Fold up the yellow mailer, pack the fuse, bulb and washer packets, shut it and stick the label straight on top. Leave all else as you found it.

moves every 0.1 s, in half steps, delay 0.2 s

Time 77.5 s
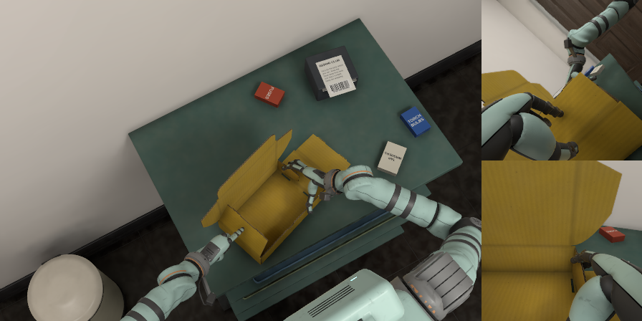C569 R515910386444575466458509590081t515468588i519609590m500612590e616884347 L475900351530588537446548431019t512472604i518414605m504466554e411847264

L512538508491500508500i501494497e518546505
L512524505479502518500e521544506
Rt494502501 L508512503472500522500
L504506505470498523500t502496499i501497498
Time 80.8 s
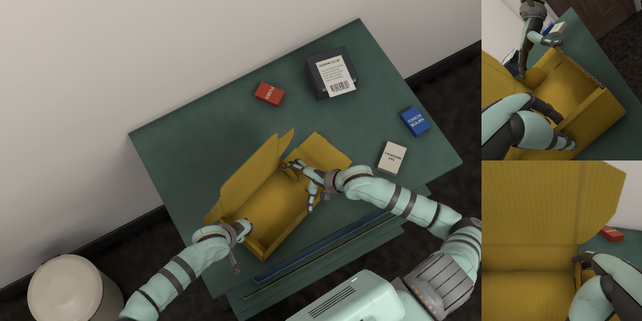C569 R515910386444575466458510590081t514468588i519612589m500613589e616884347 L479911355496600495439493421001t512465606i517440605m505462553e421848285

L502512499
hold
hold
Ri475509482 L500512497
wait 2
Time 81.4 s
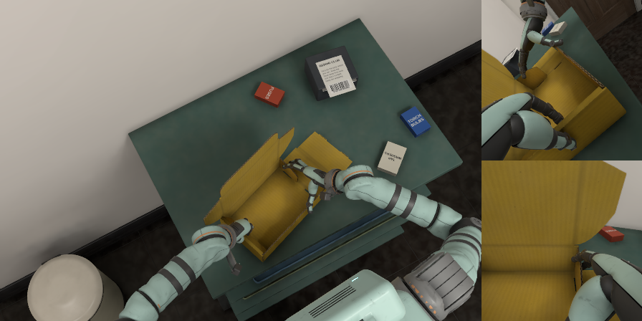C569 R515910386444575466458510590081t515468588i519611589m500613589e616884347 L479911355496600495439493421001t512465606i516440605m505462553e421848285

Ri475509483
hold
Rt494503502
hold
L502506499500500500500
Ri475508484 L502502499502500499500
L502500499502502496500
L502498499503502497500
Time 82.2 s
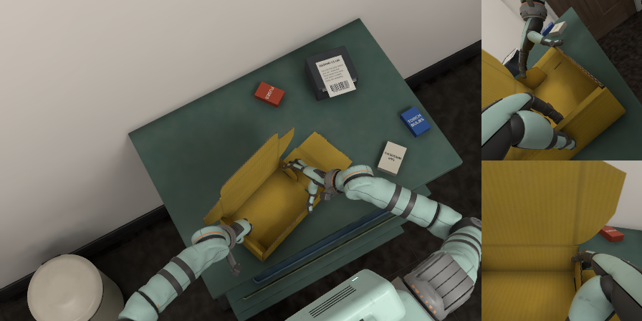C569 R515910386444575466458510590081t515469588i519611589m500613589e616884347 L479911355496600496439494421001t512465606i516440605m505462553e421848284

L502498499502500499500
Ri475508485 L501498502
hold
hold
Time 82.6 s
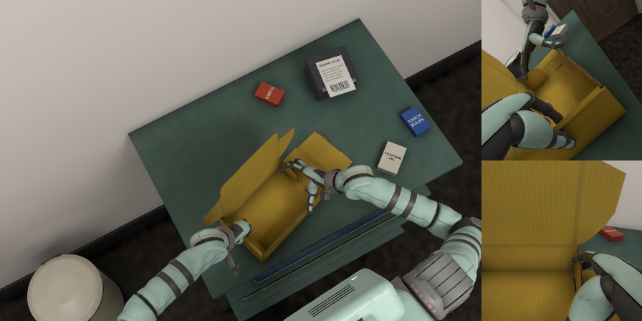C569 R515910386444575466458510590081t515469588i519611589m500612589e616884347 L479911354497600497438496421000t512464606i516440605m505462553e420849283

Ri475507485
Lt506462479i501527489
L503502500497500503500t505467483i500522492
Ri475507485 L503508503491500505500t504470486i500518494
